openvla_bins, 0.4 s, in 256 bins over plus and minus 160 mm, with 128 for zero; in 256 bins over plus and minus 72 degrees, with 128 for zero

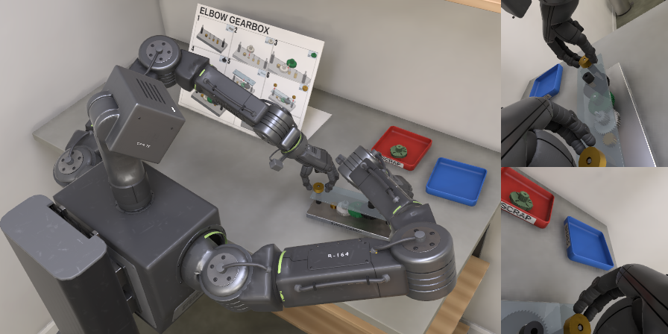R 312 88 1309, 8 72 69, 90 -35 27, 28, tips 12 19 104, 20 59 105, 6 60 106, -9 35 53, -18 33 47. L 160 45 1373, 9 72 69, -99 1 12, 29, tips 13 -19 105, 20 -60 106, 5 -60 106, -8 -34 52, -18 -33 47. Base. Camera 1909, -8 -72 -69

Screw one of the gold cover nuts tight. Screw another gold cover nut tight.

128 123 124 128 128 128 86 128 128 128 128 128 128 128 127 127 128 126 129 127 128 130 127 124 124 128 128 128 91 128 128 128 128 128 128 128 128 128 128 128 129 129 128 129 128 128 128
